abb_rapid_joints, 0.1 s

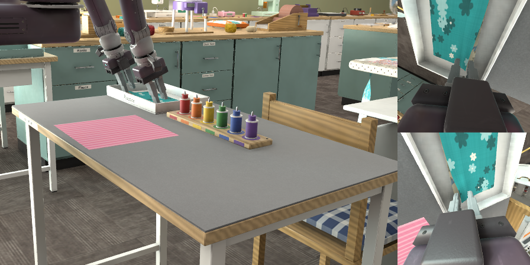R joints -37 65 25 63 -55 16 0, 508 81 38, 36 -1 -93, 93 -2 36, 20. L joints 16 37 78 37 43 10 -149, 512 295 37, 37 -1 -93, -93 2 -37, 20. Torso joints 818. Base. Camera -353 -1255 378, 58 76 -28, 80 -60 3
T_ROB_R: MoveAbsJ [-36.6,64.7,25.5,63.4,-55.5,15.9,0.2], vmax, fine, tool0;
T_ROB_R: g_MoveTo 19.8;
T_ROB_L: MoveAbsJ [16.2,37.4,77.9,36.8,42.9,9.5,-148.6], vmax, fine, tool0;
T_ROB_L: g_MoveTo 19.8;
Set_torso [818.3];
Set_base [0.0,0.0,0.0];

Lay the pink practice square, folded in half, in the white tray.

T_ROB_R: MoveAbsJ [-36.8,62.7,21.3,69.9,-48.1,16.0,-6.7], vmax, fine, tool0;
T_ROB_L: MoveAbsJ [16.2,33.8,73.1,46.9,38.2,9.1,-144.2], vmax, fine, tool0;
Set_base [0.0,-0.1,0.0];
